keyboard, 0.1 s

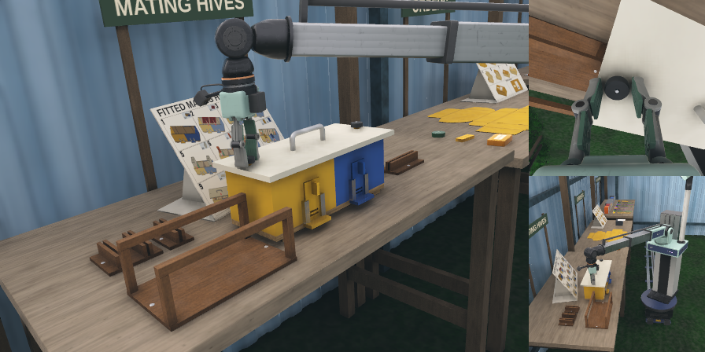R -58 233 849, 0 100 0, 44 0 90, 37. Camera 408, -3 31 95, 100 10 0

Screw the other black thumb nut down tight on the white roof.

> x37
